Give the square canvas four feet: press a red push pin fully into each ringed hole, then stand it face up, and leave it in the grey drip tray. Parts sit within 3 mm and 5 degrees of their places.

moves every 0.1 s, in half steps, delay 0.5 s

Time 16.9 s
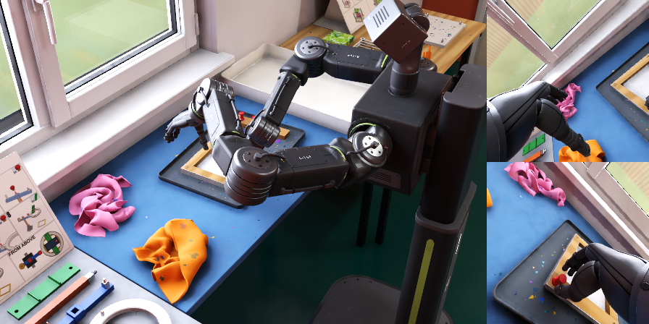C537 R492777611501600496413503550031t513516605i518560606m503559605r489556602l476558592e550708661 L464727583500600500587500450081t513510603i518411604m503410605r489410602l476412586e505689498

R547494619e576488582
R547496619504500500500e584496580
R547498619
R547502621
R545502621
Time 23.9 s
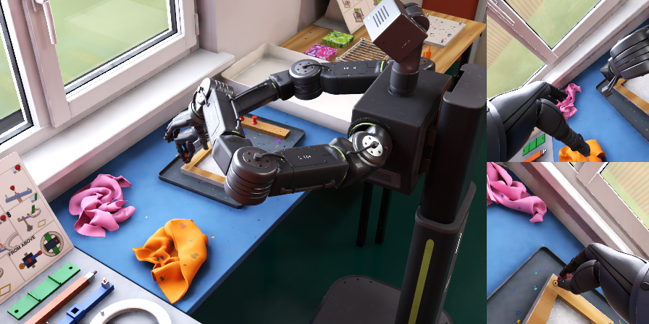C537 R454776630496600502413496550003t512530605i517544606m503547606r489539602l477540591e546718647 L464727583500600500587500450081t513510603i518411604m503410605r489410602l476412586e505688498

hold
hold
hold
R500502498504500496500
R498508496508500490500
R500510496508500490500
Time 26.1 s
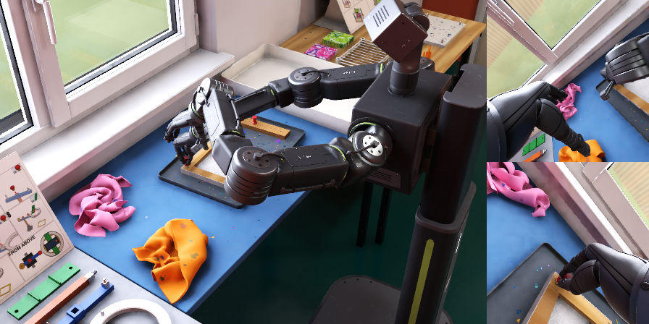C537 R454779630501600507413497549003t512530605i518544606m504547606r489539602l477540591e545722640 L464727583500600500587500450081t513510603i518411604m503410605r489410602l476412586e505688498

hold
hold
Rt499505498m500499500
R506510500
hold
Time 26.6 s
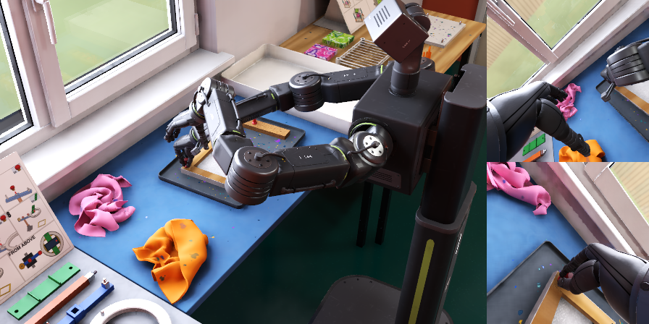C537 R454781630501600507413497549003t514530605i518544606m504547604r489539602l477540591e546724639 L464727583500600500587500450081t513510603i518411604m503410605r489410602l476412586e505688498

hold
R506504500t500504499i500498499m500499501
R506498500t500501500i500499500
R504496500t500499500i500501500m500501500r500501500
R504496500t500498500i500501500r500502500l500502500
R504494500t500498500i500502500m500502499r500503500l500503500
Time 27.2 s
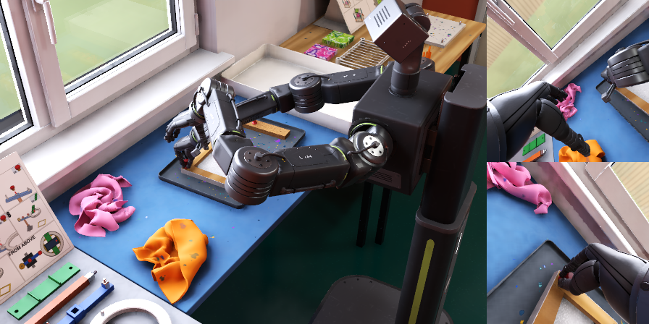C537 R454782630501600507413497549003t513530604i518544606m503547604r489539602l477540591e546724638 L464727583500600500587500450081t513510603i518411604m503410605r489410602l476412586e505688499

R506492502t500498500i500506501m500503500r500503500l500504500
R506484502t500495500i500510500m500506500r500507500l499506500
R506478504t500490500i501521499m500512501r500515501l499515500
R514466512498500500500t500489500i500519498m500513501r500517501l500519501
R525458527t500492500i500513499m500509501r500512500l500514501
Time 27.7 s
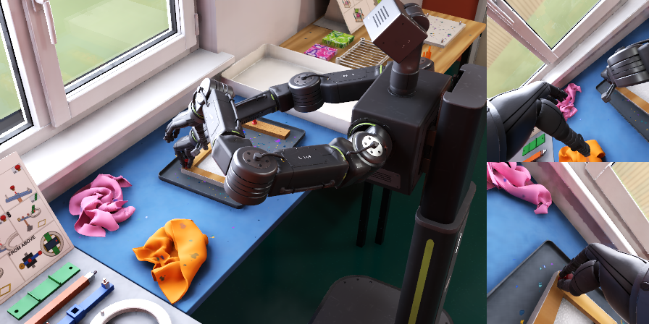C537 R454782630501600507413497549005t513528605i518543606m503548604r489539602l477541591e546724639 L464727583500600500587500450081t513510603i518411604m503410605r489410602l476412586e505688498

R549464553496500500500i500504500r500508499l500510500
R572478578494500500500r500506499l501504499
R586488594494500500500i500499500e558492640
R592492598494500500500l501501500e571492632
R592494598494500500500e577494618
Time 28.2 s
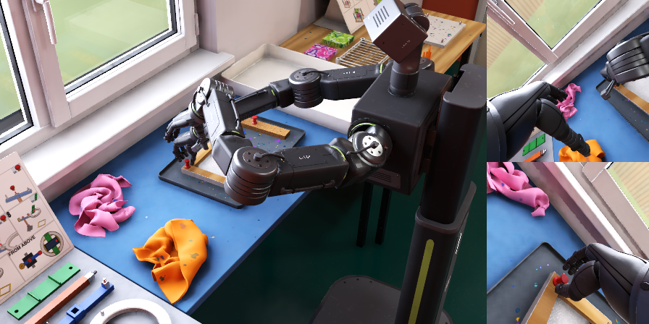C537 R455777631501600506413498550031t513518605i518562605m503561605r489556603l476559592e546722642 L464727583500600500587500450081t513510603i518411604m503410605r489410602l476412586e505688498

R591496598494500500500e581496606
R589498598494500500500e588496596
R589500600e592496586
R589500598e594494576
R589502598
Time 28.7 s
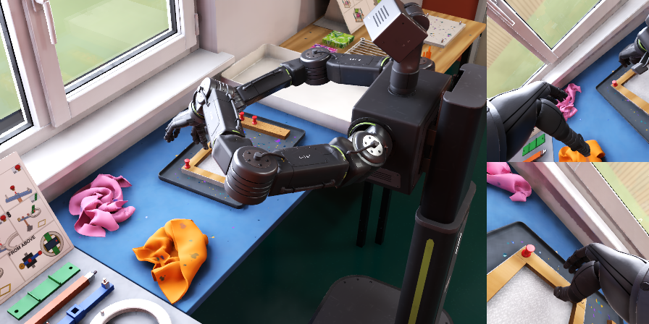C537 R470773648500600503413498550035t513515605i518563605m503563605r489563602l477565592e555720669 L464727583500600500587500450081t513510603i518411604m503410605r489410602l476412586e505688498

R589502598
R588504596
R580504586
R566502572
R547500551e548492517
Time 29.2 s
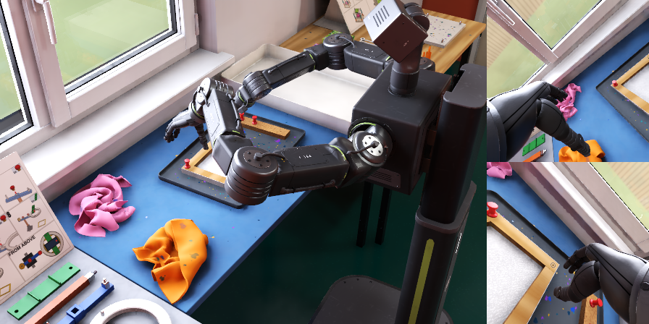C537 R488773670499600500413499550035t513515605i518563605m503563605r489563602l477565592e575719691 L464727583500600500587500450081t513510603i518411604m503410605r489410602l476412586e505689498

R531500533e530488511
R518500516e512492504
Re506496502
hold
hold
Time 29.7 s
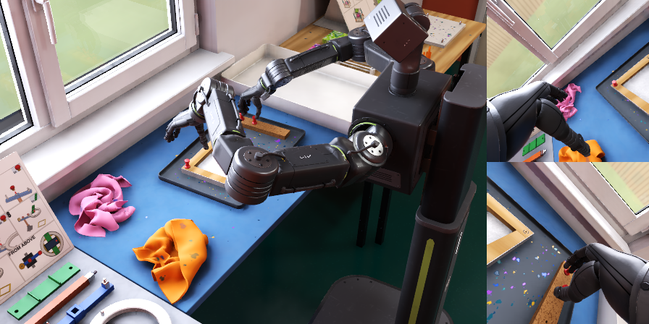C537 R504774687499600500413499550035t513515605i518563605m503563605r489563602l477565592e595718702 L464727583500600500587500450081t513510603i518411604m503410605r489410602l476412586e505689498

hold
hold
hold
R500498498
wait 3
R500514498t500503500i500498500m500497500r500497500l500498500
R500528496t500506500i500495500m500495500r500495500l500496500
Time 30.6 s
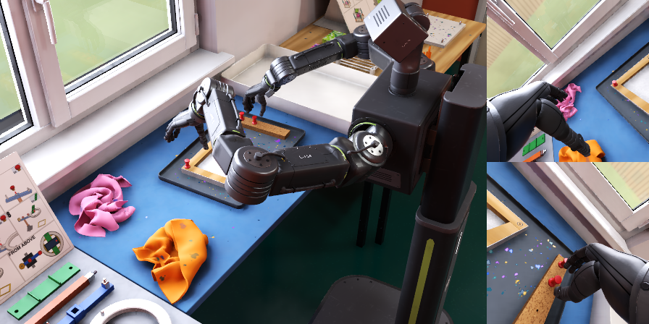C537 R508774692500600500413500550035t513515605i518563605m503563605r489563602l477565592e600717703 L464727583500600500587500450081t513510603i518411604m503410605r489410602l476412586e505688498

R500538496m500495500l500496500
R502534498t500505500i500495500m500495500r500495500l500496500
R502526500t499504500i500495500m500495500r500495500l500495500
R502516500500500500500t499504500m500495500r500495500l500495500
Rt500504500i500495500m500495500r500495500l500495500
Rt500504500i500495500m500495500r500495500l500494500
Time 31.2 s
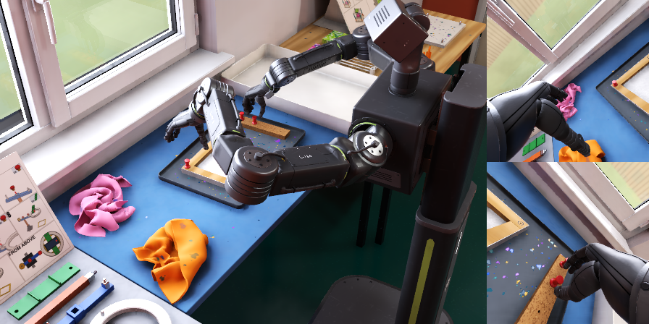C537 R507776691500600500413500550031t513517605i518561605m503560605r489561602l477563592e599718703 L464727583500600500587500450081t513510603i518411604m503410605r489410602l476412586e505688498

Rt500505500i500495500m500495500r500495500l500494500
Rt500505500i500495500m500495500r500495500l501494500
Rt500505500i500495500m500495500r500495500l501494500
Rt500505500i500495500m500495500r500495500l500494500
Rt500501500i500495500m500498500r500495500l500495500
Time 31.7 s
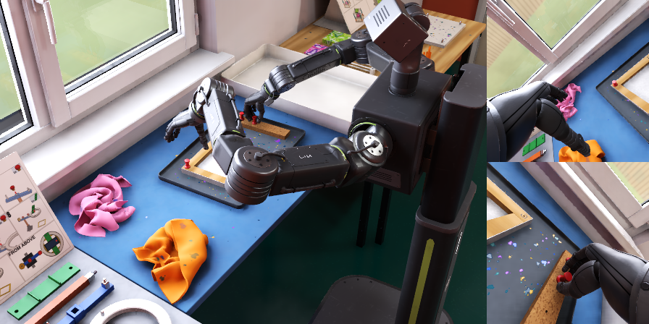C537 R507782691500600500413500550017t512524605i518554605m503553605r489554602l476556592e599720703 L464727583500600500587500450081t513510603i518411604m503410605r489410602l476412586e505688498

Rt500503499i500498499r500495500l500495500
R502492500t500506498m500498499r500496500
R504480498
R504464490t500507498i499497499m500497498r500497500l500498500
R505454478i499496499m501496498
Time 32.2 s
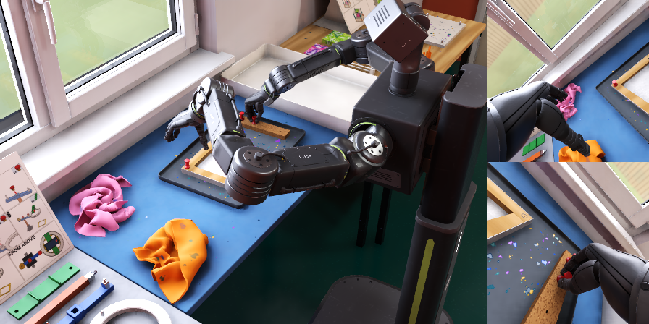C537 R507782691500600500413500550005t513529605i518548606m503547606r489547602l477548592e598720702 L464727583500600500587500450081t513510603i518411604m503410605r489410602l476412586e505688498

R507460448
R512476418502500502500
R515486396
R517492388502500502500e462504487
R515494384e452494485
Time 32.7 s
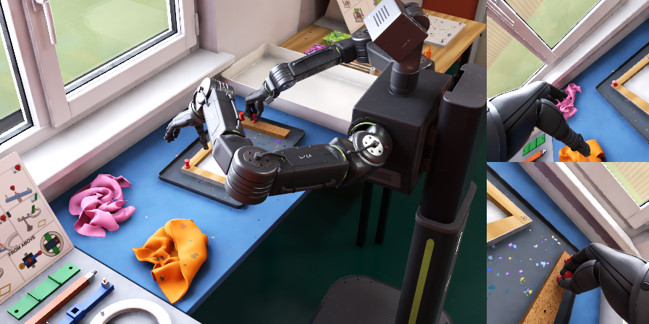C537 R507780691500600500413500550004t513530605i518547605m503546606r489541602l477542592e599719703 L464727583500600500587500450081t513510603i518411604m503410605r489410602l476412586e505688498

R515494386502500502500e440474480
R515494390e431458474
R517496398e431456470
R514504416500500502500e437462468
R512512436e449474471
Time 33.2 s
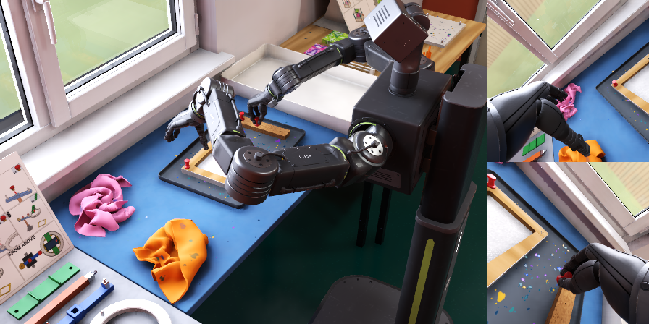C537 R510773674499600501413498550003t513530605i517547605m504546606r489539602l477541592e595719702 L464727583500600500587500450081t513510603i518411604m503410605r489410602l476412586e505688498

R507518464e465478479
R504516484e478482487
Re490490494
hold
R502500500
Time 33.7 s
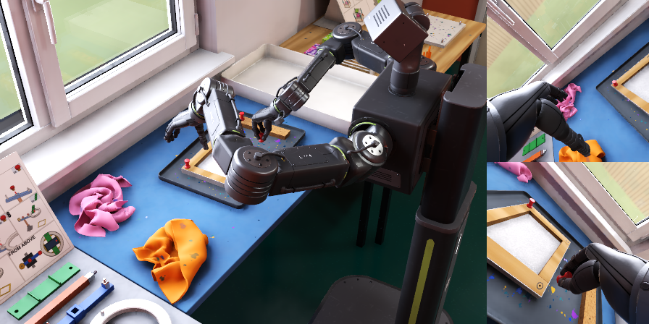C537 R513773651497600502413496550003t513530605i517547605m504546606r489539602l477541592e581712696 L464727583500600500587500450081t513510603i518411604m503410605r489410602l476412586e505688498

hold
hold
hold
R504504502
R504508502e496494498
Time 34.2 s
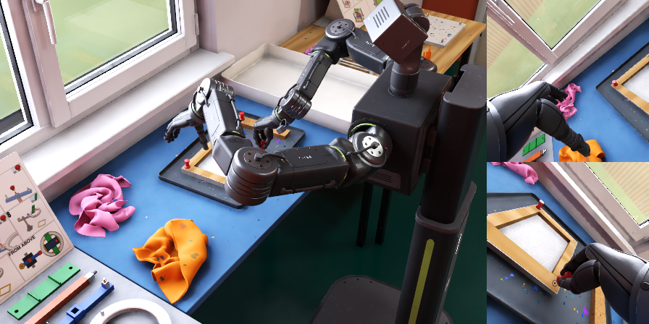C537 R513776646496600502413496550003t513530605i517547605m504546606r489539602l477541592e577709693 L464727583500600500587500450081t513510603i518411604m503410605r489410602l476412586e505689498

R504512502e492488494
R502510500e492486496
R502512500e490490492
R502512500e492490496
R502514500e490490492
R502516500e488490492
R502522500
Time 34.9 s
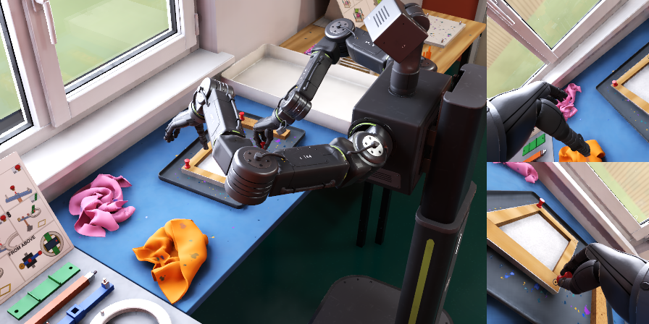C537 R514777646497600502413496550003t513530605i517547605m504546606r489539602l477541592e576708693 L464727583500600500587500450081t513510603i518411604m503410605r489410602l476412586e505688498

R502522500
R504524500
R504524500
R504518500
hold
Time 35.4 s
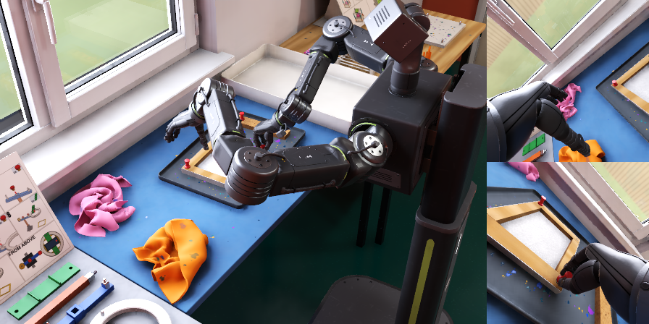C537 R514780646496600502413496550003t513530605i517546605m504546605r489539602l477541592e574705691 L464727583500600500587500450081t513510603i518411604m503410605r489410602l476412586e505689498

hold
R504506500t500504499i500499500m500499500
R504498500t500501500i500499500m500499500
R504496500t500499500i500501500m500501500r500501500l500501500
R504496500t500498500i500502500m500502500r500502500l500502500
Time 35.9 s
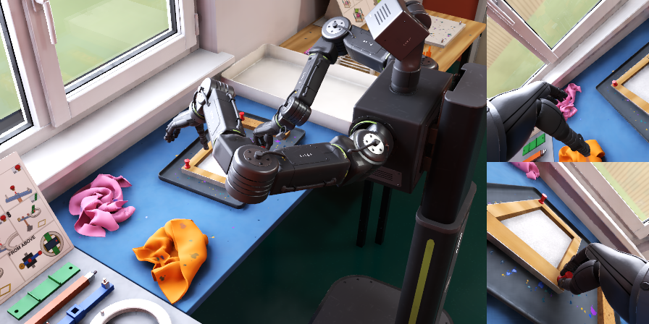C537 R513782646496600503413495550003t513530605i517546605m504545604r489539602l477541592e574706691 L464727583500600500587500450081t513510603i518411604m503410605r489410602l476412586e505688498

R504496500t500497500i500503500m500503500r500503500l500503500
R504494500t500497500i500503500m500503500r500504500l500504500
R502486500t500492500i500510500m500509500r500515501l500511500
R502478502t500488499i500514499m500512500r499521500l500520500
R498466512i500512500m500513501r500517500l500518500
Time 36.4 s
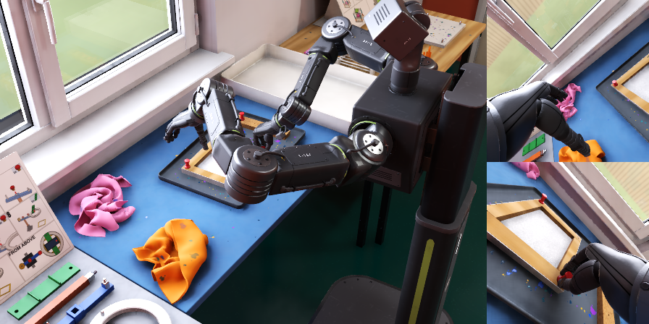C537 R513781646497600502413496550005t513529605i518547606m504546605r489539602l477542592e574706691 L464727583500600500587500450081t513510603i518411604m503410605r489410602l476412586e505688498

R493458528500500498500t500494500
R483464558m500504500r501504500l501505499e532472519
R474478587498500496500e539476523
R467490607496500496500e543484525
R465494615e541490523
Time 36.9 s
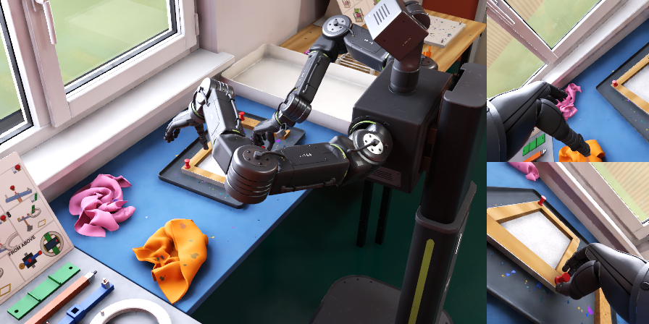C537 R514779647497600502413496550026t513519605i518559605m503557605r489556603l476557593e574705691 L464727583500600500587500450081t513510603i518411604m503410605r489410602l476412586e505688498

R465498615498500498500e532496517
R467498615e524502513
R465500613e516504508
R467500611e506506504
R471502599
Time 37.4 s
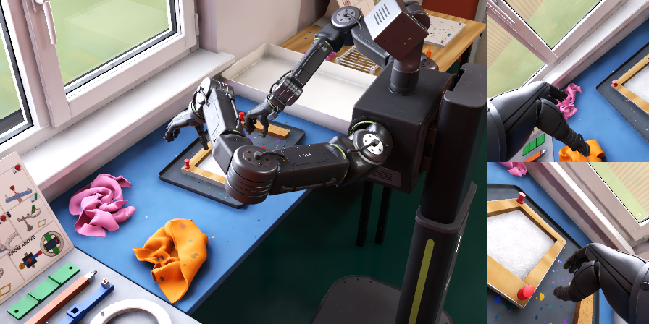C537 R508773662499600501413499550035t513515605i518563606m503563605r490563603l477565591e581699696 L464727583500600500587500450081t513510603i518411604m503410605r489410602l476412586e505688498

R476502581
R482502560
R489500538
R495500520
hold
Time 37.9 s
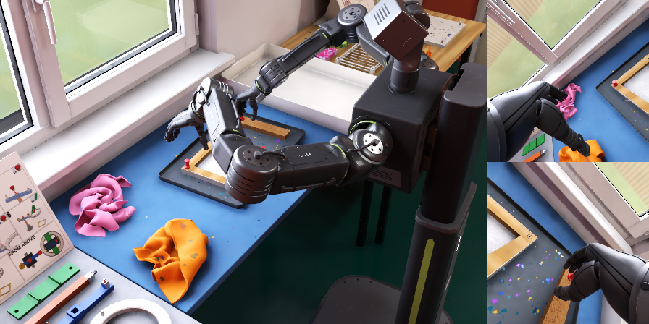C537 R500774687501600500413501549035t513515605i518563606m503563605r490563603l477565591e586699698 L464727583500600500587500450081t513510603i518411604m503410605r489410602l476412586e505688498

hold
R502498498
hold
hold
hold
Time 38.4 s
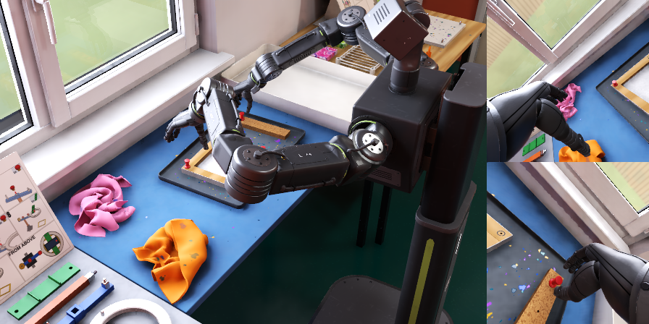C537 R497774697500600500413500549035t513515605i518563606m503563605r490563603l477565591e586701698 L464727583500600500587500450081t513510603i518411604m503410605r489410602l476412586e505688498

R502514498t500507500i500494500m500495500r500494500l500494500
R504528498
R504536498t500507500i500494500r500494500
R504534498t500506499i500494499m500495500r500494500l500495500
R502524498t500505500i500494500r500494500l500495500
R502516500t500504500i500495500m500495500r500494500
Rt500504500i500496500m500495500r500494499l500495500
R502502500t499505500i500494500m500495500r500494499l500495500
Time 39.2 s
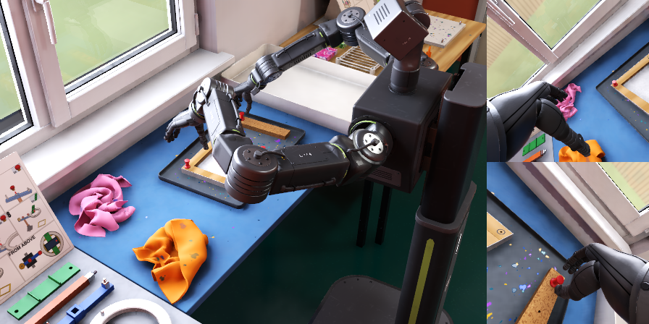C537 R497776697500600500413500550027t513520605i518559606m503560605r490559603l477561592e586702698 L464727583500600500587500450081t513510603i518411604m503410605r489410602l476412586e505688498

Rt499505500m500495500r500494500
Rt500505500i500495500m500495500r500495500l500495500
Rt500501500i500499500m500495500r500495500l500496500
Rm500495500l500495500
Rt500505499i500496499m500500499r500497500l500494500
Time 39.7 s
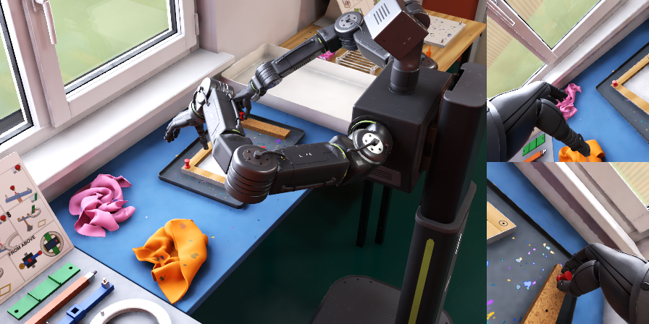C537 R497782697500600500413500550013t513527605i518551605m503553605r490550602l477554592e585705698 L464727583500600500587500450081t513510603i518411604m503410605r489410602l476412586e505688498

R502498500t501508497i500495498
R502490500t501508498
R502480498m500498500e498482498
R496464492e494476496
R489454480i499495499
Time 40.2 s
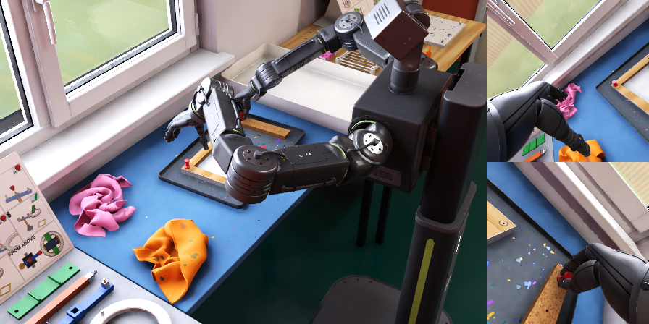C537 R497782697500600500413500550005t512529605i518548606m503547606r490543602l477547592e585705698 L464727583500600500587500450081t513510603i518411604m503410605r489410602l476412586e505688498

R471460455
R454474429502500502500
R440486412
R436490406502500504500e425502450
R438492408e427504446
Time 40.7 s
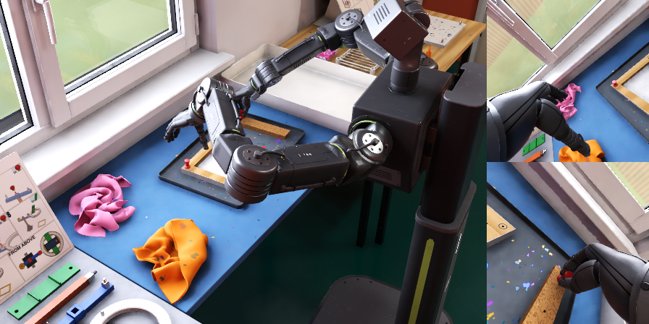C537 R497779697500600500413500550004t512531605i518547606m503548606r490541602l477542592e585703698 L464727583500600500587500450081t513510603i518411604m503410605r489410602l476412586e505688498

R442494412502500504500e431506444
R452504427e443510449
R463512445e457518459
R481516469e475520475
R494516488e486518488
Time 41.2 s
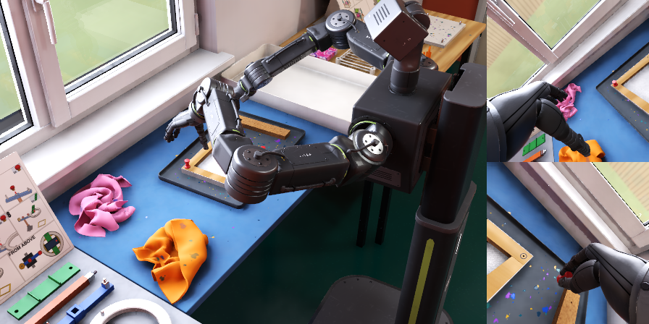C537 R486773683499600501413499550004t512531605i518547606m503548606r490541602l477542592e575701692 L464727583500600500587500450081t513510603i518411604m503410605r489410602l476412586e505688498

Re496508496
R502504500
R502500500
hold
hold
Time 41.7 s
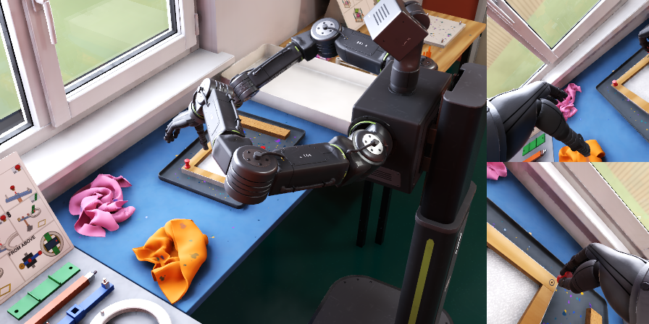C537 R476775668498600502413497550004t512531605i518547606m503548606r490541602l477542592e564703682 L464727583500600500587500450081t513510603i518411604m503410605r489410602l476412586e505688498

hold
hold
hold
R504498502
hold
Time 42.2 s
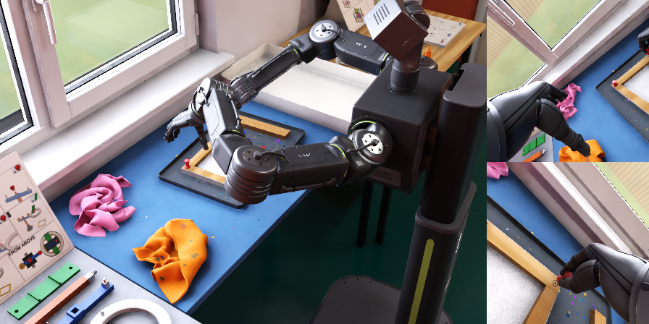C537 R476776667498600502413497550004t512531605i518547606m503548606r490541602l477542592e563704681 L464727583500600500587500450081t513510603i518411604m503410605r489410602l476412586e505688498

Rt500506498m500498498
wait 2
R504502500
R504508500
R504510500
R502510500
R502512500
R502514500
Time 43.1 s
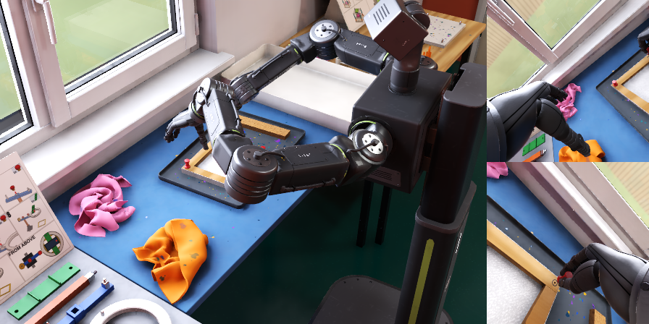C537 R476776668497600502413497550004t512531605i518547606m503547605r490541602l477542592e563704681 L464727583500600500587500450081t513510603i518411604m503410605r489410602l476412586e505688498

R504516500
R504516500
R504520500
R502524500
R502522500
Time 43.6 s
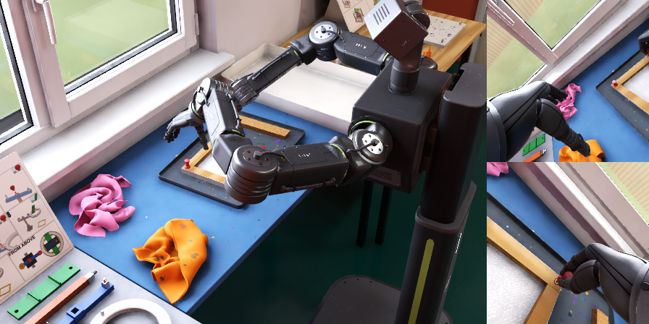C537 R476778668498600502413497550004t512531605i518547606m503547605r490541602l477542592e563705681 L464727583500600500587500450081t513510603i518411604m503410605r489410602l476412586e505688498

R504522500
R504520500500498500500
hold
hold
hold
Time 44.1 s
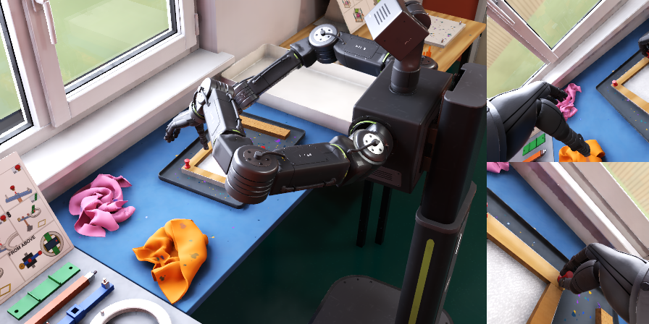C537 R476780667497600502413496550003t512531605i518546606m503547604r490541602l477542592e563707681 L464727583500600500587500450081t513510603i518411604m503410605r489410602l476412586e505688498

R504506500t500503499i500498499m500500501 Lt500495501i500505501m500506500r500506500l500504502
R504498500t499500500i500499500m500499500 Lt500489501i500511501m500511500r500511500l500508504
R504496500t500499500i500501500m500501500r500501500l500501500 Li500512501m500512500r500512500l500508504
R504496500t500498500i500502500m500502500r500502500l500502500 Lt500488500i500511500m500512500r500512500l500506503
R504496500t500498500i500503500m500503500r500503500l500503500 Lt500491501i500503500m500502500r500506500l501505502
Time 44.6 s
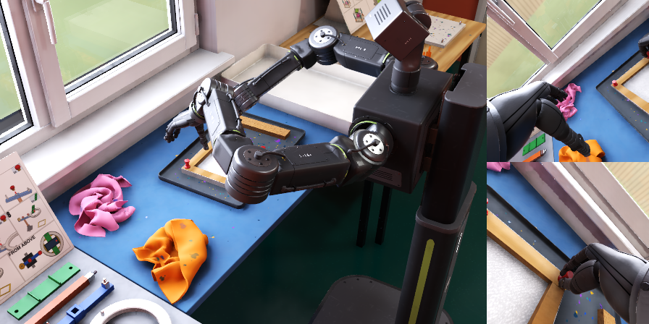C537 R476782668496600503413496549003t512531605i518546606m503547604r490541602l477542592e563708681 L464727583500600500587500450081t513510603i518411604m503410605r489410602l476412586e505688498

R504492500t500497500i500503500m500503500r500504500l500504500 Lt500498500m500501500r500501500l501502501
R502486500t500492500i500511500m500509501r500513500l500510500 Lt500496500i500501500m500501500r500501500l500504501
R502476500t501488500i500515499m500513501r500516500l500517500e498482498 L504500502t501485499i500508500m500506500e498500502
R502456500t501485500i500516500m500516501r500519500l500521500 L504506514t500500499i500501500m500502500r500502500
R506434502i500511500r500513500l500514500 L503516530t500496500i500503500m500503500
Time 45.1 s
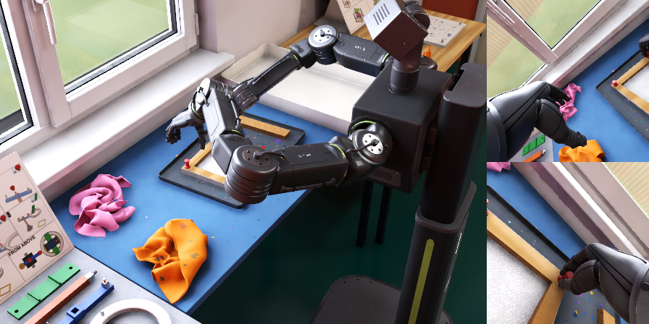C537 R476782667497600502413496549006t512529605i518547606m503548604r490542602l477543592e563708681 L464727583500600500587500450063t513499604i518424606m503423605r490423602l476420590e505688498

R522418507500488500500m500505500r500509500l501508500 L505526550t499508500i500498500m500499500
R538412513500476502500l500504500 L506536568
R554416517500464504500e569446552 L506548586
R561424522500458504500r500501500l500501500 L507556600t500502500
R565432522502456504500 L507560608e465498607
